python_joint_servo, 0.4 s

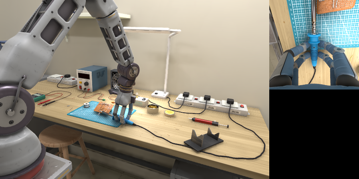R joints 16 33 117 12 31 -25, 766 -107 20, 1 12 -99, 100 -4 0, 19, tips 18 -17 148, 18 18 148, -18 17 147, -18 -18 147. Torso joints 365. Base. Camera 24 -494 441, 87 38 -31, 41 -91 3
arm.servo_j([0.285, 0.583, 2.047, 0.218, 0.549, -0.435])
arm.gripper.move(0.019)
arm.move_thumb(0.018, -0.017, 0.148)
arm.move_index(0.018, 0.018, 0.148)
arm.move_middle(-0.018, 0.017, 0.147)
arm.move_ring(-0.018, -0.018, 0.147)
torso.move(0.365)
base.move(0.000, 0.000, 0.000)

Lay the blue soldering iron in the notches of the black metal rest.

arm.gripper.move(0.001)
arm.move_thumb(0.018, 0.002, 0.139)
arm.move_index(0.018, -0.007, 0.136)
arm.move_middle(-0.018, -0.008, 0.136)
arm.move_ring(-0.018, 0.005, 0.136)
